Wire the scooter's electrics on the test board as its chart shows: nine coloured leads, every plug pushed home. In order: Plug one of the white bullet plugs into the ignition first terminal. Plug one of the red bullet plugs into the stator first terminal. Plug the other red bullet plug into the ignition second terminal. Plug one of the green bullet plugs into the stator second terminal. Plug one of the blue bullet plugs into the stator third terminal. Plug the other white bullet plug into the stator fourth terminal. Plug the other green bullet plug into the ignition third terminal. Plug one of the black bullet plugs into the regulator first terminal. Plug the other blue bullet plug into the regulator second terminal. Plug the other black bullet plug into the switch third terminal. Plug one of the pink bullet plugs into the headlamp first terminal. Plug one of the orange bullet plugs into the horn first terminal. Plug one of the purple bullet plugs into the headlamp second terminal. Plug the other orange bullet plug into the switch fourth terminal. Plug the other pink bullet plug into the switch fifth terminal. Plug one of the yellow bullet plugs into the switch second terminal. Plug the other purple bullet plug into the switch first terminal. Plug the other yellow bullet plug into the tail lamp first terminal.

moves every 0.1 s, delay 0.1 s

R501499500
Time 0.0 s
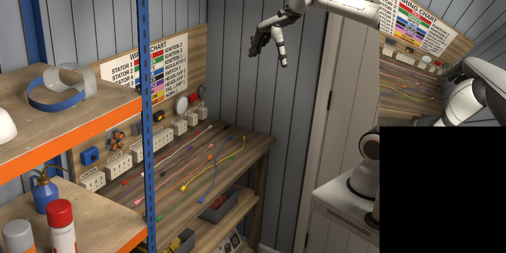C527 R579630660500600500437500577136t521485675i530648677m506649678r482650673l460647646e677591567

B503503503
B509511511
B518521522
B525531531
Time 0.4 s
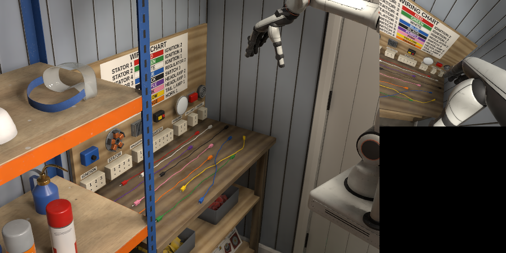C527 R574630658499600500435500576136t521484675i530648677m506649678r482650673l460647646e675591567

B531539538
B536546544
B538548548
B537547547
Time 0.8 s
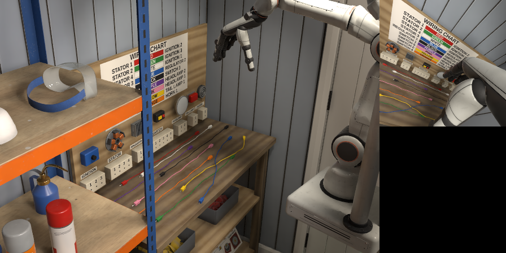C527 R540630644499600500426500567136t521484675i530648677m506649678r482650673l460647646e654591566

B534543544
B531539539
B525531531
B517521522
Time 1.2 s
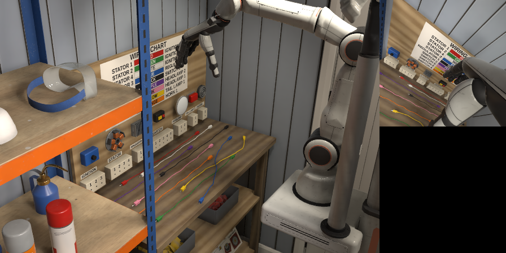C527 R507630625500600500418500558136t521484675i530648677m506649678r482650673l460647646e629591562

R504499501 B509511512
hold
hold
hold
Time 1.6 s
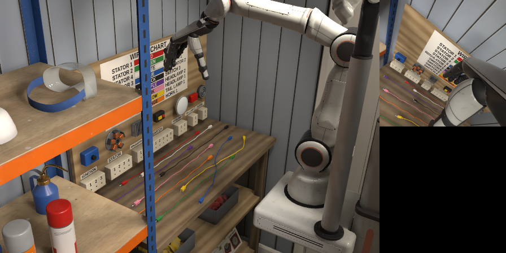C527 R501630620500600500417500555136t521484675i530648677m506649678r482650673l460647646e622591560

hold
hold
hold
hold
R501501500
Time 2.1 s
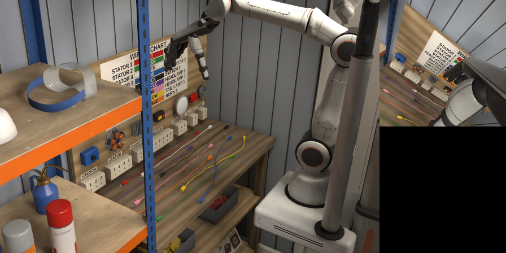C527 R501630620500600500417500555136t521484675i530648677m506649678r482650673l460647646e622591560

R501505500e500505500
R501510500e500511500
R501514500e499516500
R501518501e500519500
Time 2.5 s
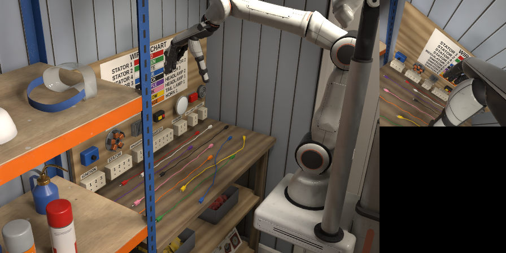C527 R501634620500600500417500555136t521484675i530648677m506649678r482650673l460647646e622593560

R501522501e500521500
R500527500e501521500
R500524500e501521500
R501520500e500521500
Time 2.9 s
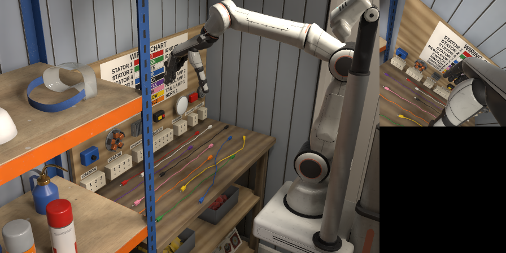C527 R501644620500600500417500555136t521484675i530648677m506649678r482650673l460647646e622602560

R501520500e500521500
R501520500e500520500
R501520500e500520500
R501519501e500521500
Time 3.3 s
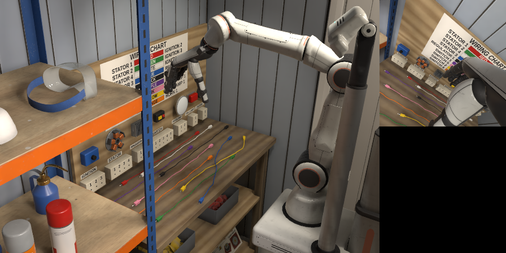C527 R501653620500600500417500555136t521484675i530648677m506649678r482650673l460647646e622611560

R501520501e500521500
R501519500e500520500
R501520500e500520500
R501520500e500521500
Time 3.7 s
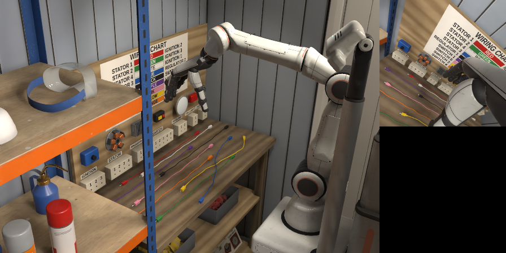C527 R501662620500600500417500555136t521484675i530648677m506649678r482650673l460647646e622620560

R500520500e500521500
R500520500e500521500
R501521500e500521500
R501521500e500521500
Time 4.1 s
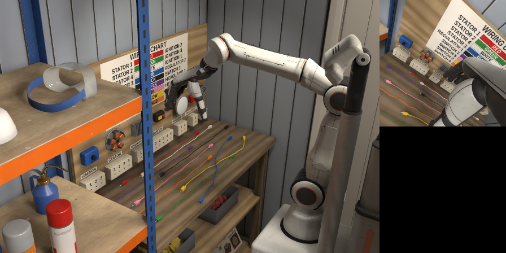C527 R501671620500600500417500555136t521484675i530648677m506649678r482650673l460647646e622629560

R501520501e500521500
R501520501e500521500
R501520500e500521500
R500520500e500520500
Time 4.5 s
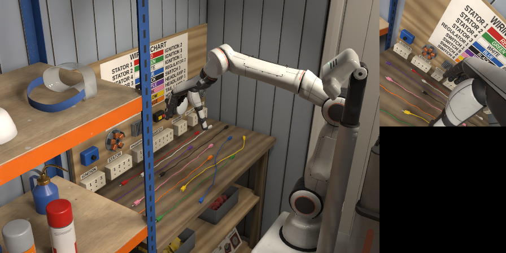C527 R501681620500600500417500555136t521484675i530648677m506649678r482650673l460647646e622638560

R500519500e500520500
R501518500e499521500
R501514500e499521501
R501510500e499515501
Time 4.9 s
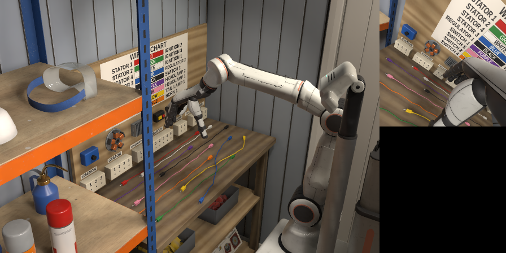C527 R501689620500600500417500555136t521484675i530648677m506649678r482650673l460647646e622647560

R501505500e499507500
hold
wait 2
Ri498500500m500488500r500497501
Ri496500500m500457491r500465500l501486506
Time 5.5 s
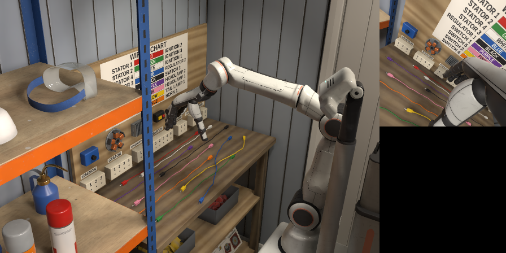C527 R501691620500600500417500555136t521484675i530648677m506649678r482650673l460647646e622651560

Ri493500499m501425462r501423476l505444506
Ri494500499m503430441r503417439l510413476
Rm505459440r504447424l508428440
Rm503488470l505465438
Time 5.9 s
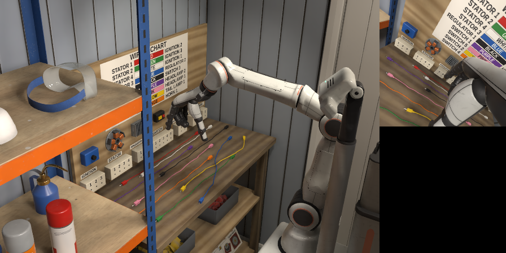C527 R501691620500600500417500555105t521484675i523648676m506575642r483573648l465589651e622651560

Ri499500500m500497487l501496462
Rm500500495r500501496
Rm500500495r500500498l500501496
Rl500500498
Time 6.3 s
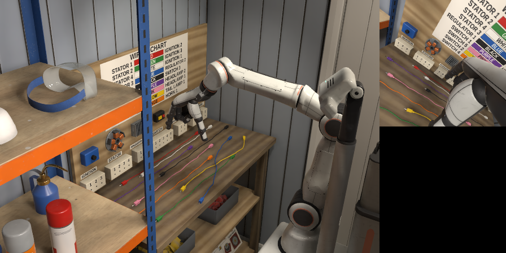C527 R501691620500600500417500555100t521484675i521648676m509562608r486557595l470555587e622651560

hold
Rl501500499
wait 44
R499505505499504501500t500501500i500495501
R498512510498508502500t500506501i500486502
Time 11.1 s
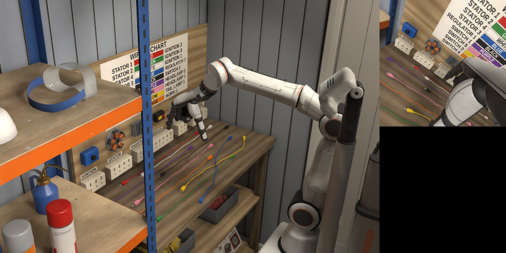C527 R501691620500600500417500556100t521484675i521648676m509562606r486557594l470555585e622651560

R498516514496513503500t500512502i500482502
R498516518495517504500t500515501i500485501
R497518522494521506500t500513500i500488500
R496520525494523507500t500510500i500490500
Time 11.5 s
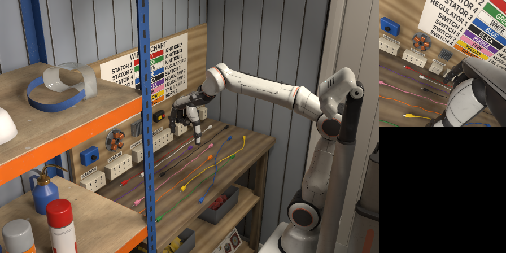C527 R499698626494600493431501572076t522498677i521628678m509562606r486557594l470555585e620651561

R497521527495524507500t500511500i500496500
R497521528496525508500t500504500i500497500
R496521528497524508500t500514500i501487500m500500497r500500497l500501497
R496520528498524508500t500501500i500498500m500499500r500500501l500500499
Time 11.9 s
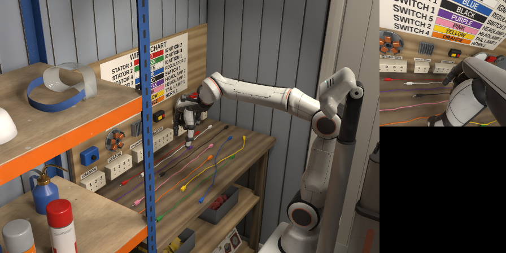C527 R496707638479597489461502592062t522509677i521621678m509562606r486557594l470555585e617650562

R496521529498525509500t500504500i500496500r500500501
R495522529499525509500t499498500i499507500m500500502l500500501
R494523529501525509500
R493523528502525509500
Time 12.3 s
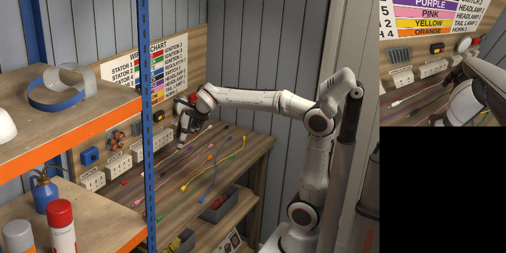C527 R493716651464593495497504600055t521513677i521618678m509562606r486557594l469556584e611650566

R492524528502525510500
R490525529503524509500
R487527529503524508500
R484528528504523508500
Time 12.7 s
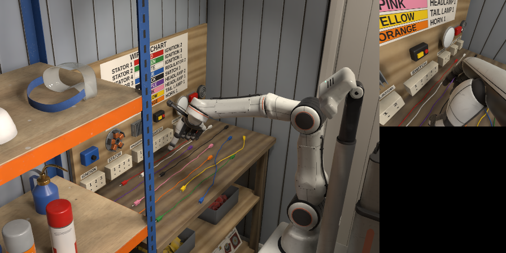C527 R488727664453587513533504594057t521513677i521620678m509562606r486557594l469556584e602650571

R482527525504518507500
R482525521504513505500
R483522516502508502500
R486516511
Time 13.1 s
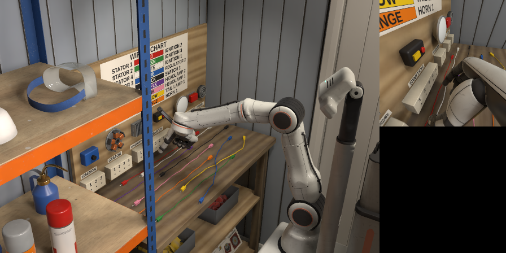C527 R480739676450582528555504584057t521513677i521620678m509562606r486557594l469556584e586654580

R492508506
hold
hold
hold
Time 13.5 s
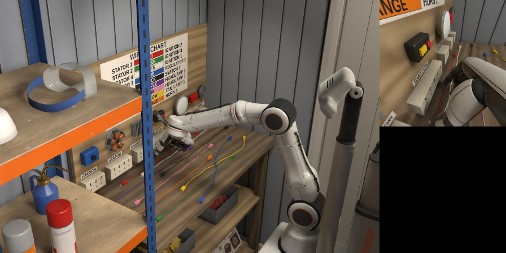C527 R477742678451582529555504583057t521513677i521620678m509562606r486557594l469556584e580657583

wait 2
R501498499
hold
R502498499
hold
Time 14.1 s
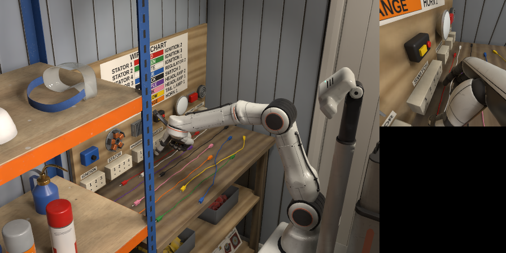C527 R477742678451582529555504583057t521513677i521620678m509562606r486557594l469556584e581657582

hold
hold
R500500501
R499501501501500500500
R498502501
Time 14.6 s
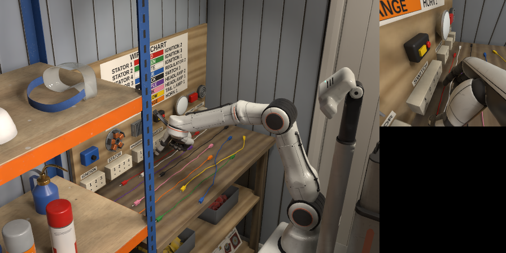C527 R477742678451582529555504583057t521513677i521620678m509562606r486557594l469556584e581657582

R497502501501500500500
R497502501
R498502501501500500500
R498502501
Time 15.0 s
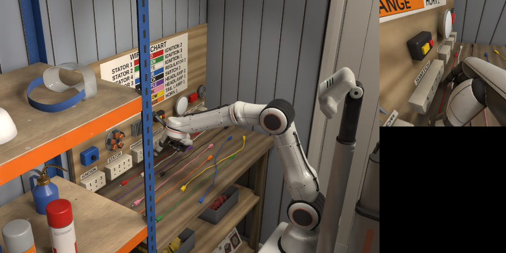C527 R476743678451582530555503583057t521513677i521620678m509562606r486557594l469556584e579657583

R498502501
R498502502501500500500
R498503502
R498504501
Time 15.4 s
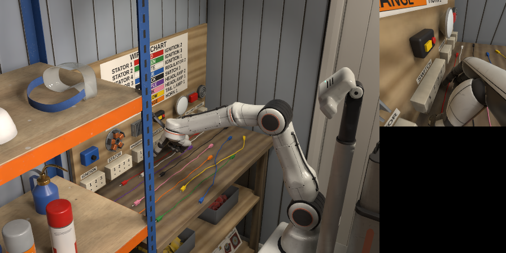C527 R474744679451582531555502583057t521513677i521620678m509562606r486557594l469556584e577658584

R499504501
R499503502
R498503502
R498503501
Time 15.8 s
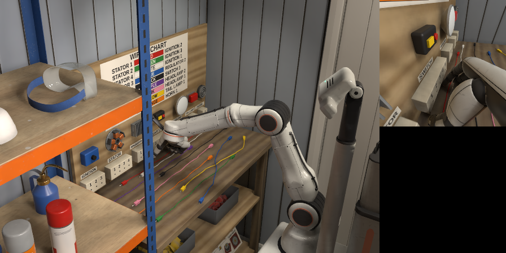C527 R473746680451582531555501583057t521513677i521620678m509562606r486557594l469556584e576659585

R498504501
R498504502
R498504502
R499503501
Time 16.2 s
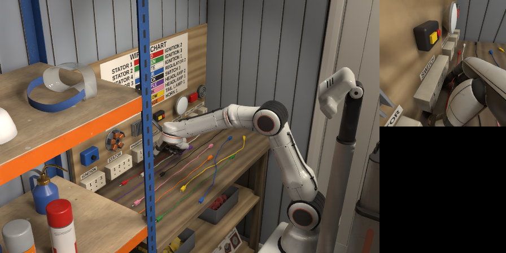C527 R472748680451582531555501583057t521513677i521620678m509562606r486557594l469556584e574660586

R499503501
R498503502
R498504502
R501499499t501500500i501500500
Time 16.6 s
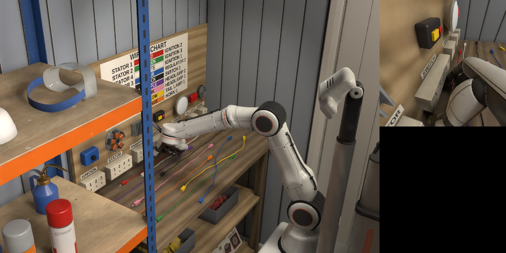C527 R471750681451581532556501583057t521513677i521620678m509562606r486557594l469556584e573661586

hold
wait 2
R501499500
hold
R503499498
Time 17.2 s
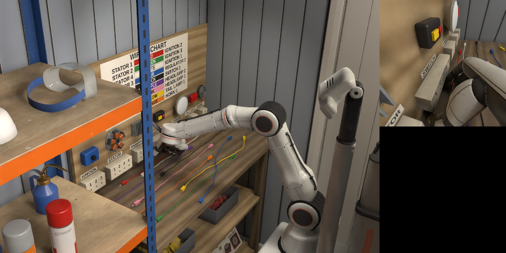C527 R471750681451582531556501583057t522513677i521620678m509562606r486557594l469556584e573661586

R507500495499499500500
R514500491
R521500487499499499500
R524500484
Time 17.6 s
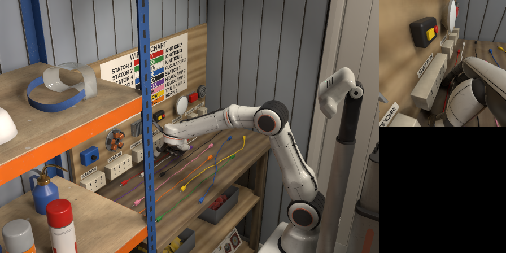C527 R474750679451582530555502584057t522513677i522620678m509562606r486557594l469556584e576659585

R525500483
R526500483
R526500484
R525500483
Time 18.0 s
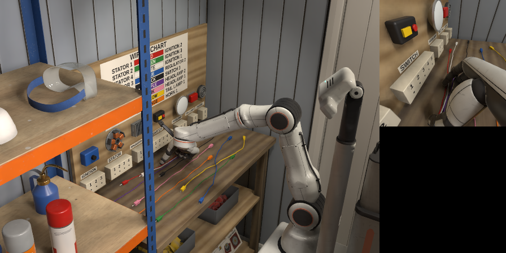C527 R485750672451582530554501584057t522513677i522620678m509562606r486557594l469556584e585655579

R525500483i499499499
R525500483
R525500484t499500500
R525500484
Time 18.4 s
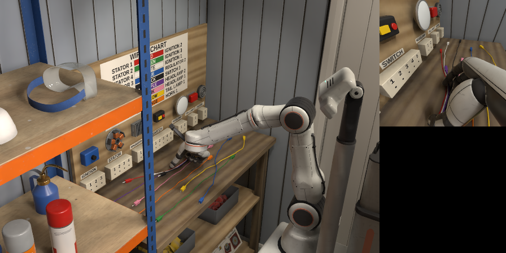C527 R496750665451582530554501584057t522513677i522619677m509562606r486557594l469556584e595652574

R524500483i499501500
R522501485
R517501489i499501501
R509500495t499498500i499503501
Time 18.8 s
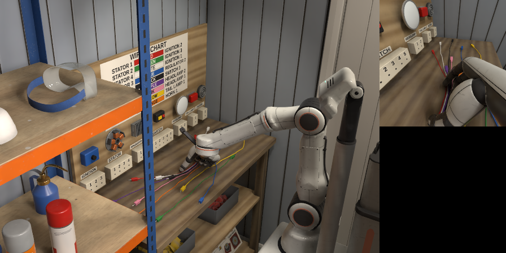C527 R506749658451582530554501584057t522512677i521620677m509562606r486557594l469556584e605650569

R501499500t499497499
R497496503i499503500
R496490504i500503500
R497488503i501501500
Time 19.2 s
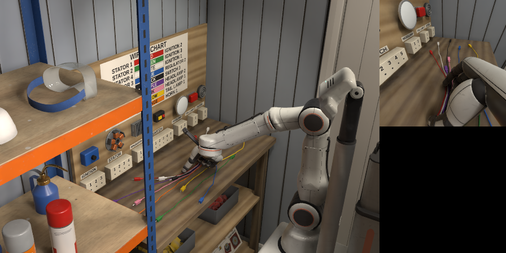C527 R508749657452582530554502584061t521510676i520622678m509562606r486557594l469556584e607650568

R499492501t500501501i501500500
hold
Ri500499500
hold
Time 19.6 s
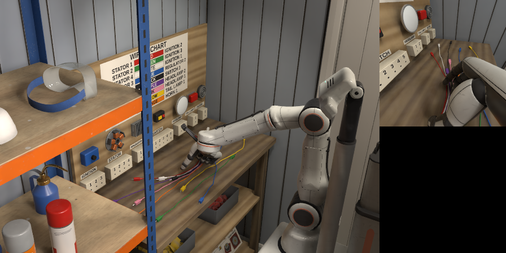C527 R507746657452582530554502584061t521510677i521623678m509562606r486557594l469556584e607650568

hold
hold
R500500501
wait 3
R500491499t500503500i500496500
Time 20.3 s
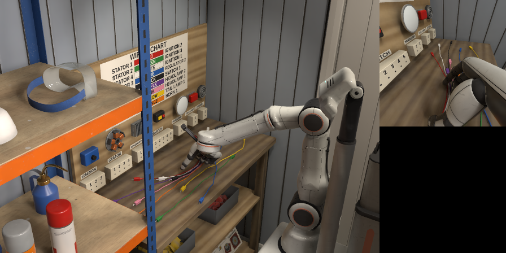C527 R506746658452582530554502584060t521511677i521623678m509562606r486557594l469556584e607650568

R499483498500498500500t500509500i500491500
R497482496500493499500t501510498i500489496
R495487495499488499500t500509494i500489489
R492490493499484498500t501508489i502488481
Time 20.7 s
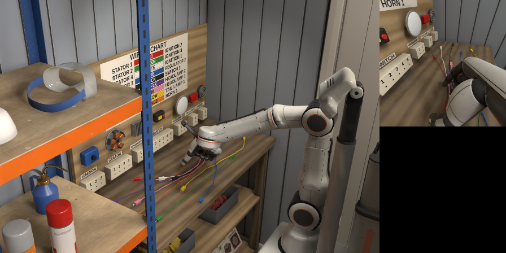C527 R506741657451583527551501586048t521518677i521614678m509562606r486557594l469556584e610650566

R490493491499481497500t501509483i502489482
R488495490499480498500t500504491i502490490
R488498490499480498500t501504490i502490497
R487500489499479497500t501508494i501494500
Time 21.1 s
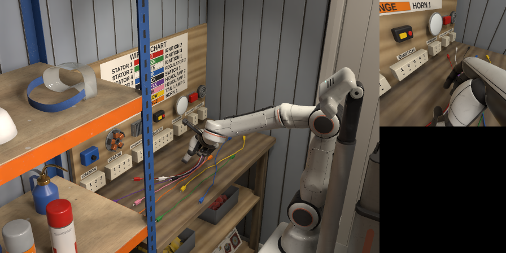C527 R501738652449585513526501597030t523529661i523599657m509562606r486557594l469556584e615650564

R487501488500479497500t502512494i501494500
R487502488500480498500i500496500
R488503489500481498500t501506499
R488503490500482498500t500502500
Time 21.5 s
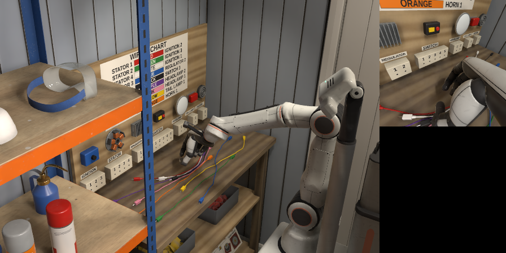C527 R495738646451587497495501600016t524539655i525591657m509562606r486557594l469556584e615650563

R489503491500483498500t500501500
R490503491500485499500t500502500
R490503492500486499500t500500499i500498499m500500499
R490504492500486499500t501505498i501493497m500500497r500500497l501500498
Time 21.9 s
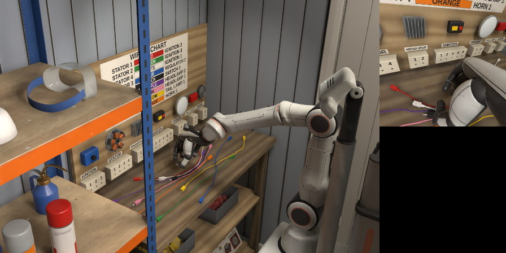C527 R490740641457589486470501595012t524542655i525589657m509562606r486557594l469556584e613650565

R490505492500486499500t500501499i500498499m500500499r500500499l501500500
R491506493501488499500t501505499i501496499m500500498r500500498l501500499
R492506493501489500500t500500501i500503501m500500502r500500502l500500502
R493507493500489500500
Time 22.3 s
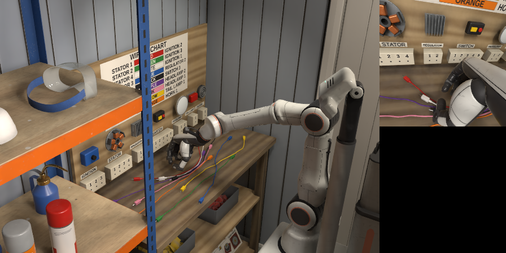C527 R486742638463590479452501588007t525545653i525586655m509562604r486557593l470556583e609650567

R493508494500491500500i499503501
R493510495500495500500
R494511495499498500500
R497507497499499500500
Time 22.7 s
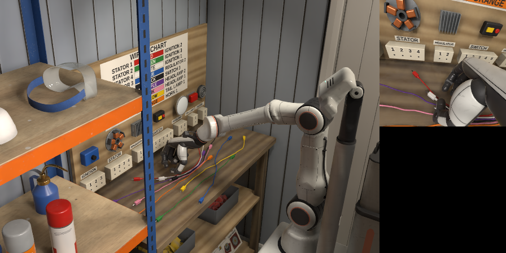C527 R483746635467591476441500581009t525545654i525588656m509562605r486557594l470556585e605650570

R500502498
hold
hold
R496500498500499501500t500499500i500501500
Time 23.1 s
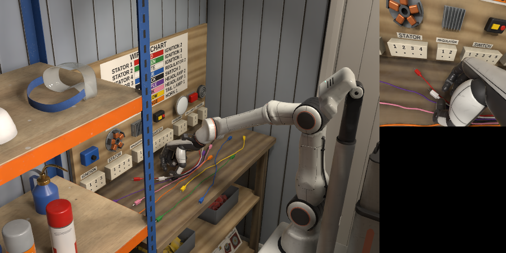C527 R482748634467591475440501580009t525545654i525588656m509562605r486557594l470556585e604650571

R492502497
R491504496500498500500
R492506497
R494507498500498501500
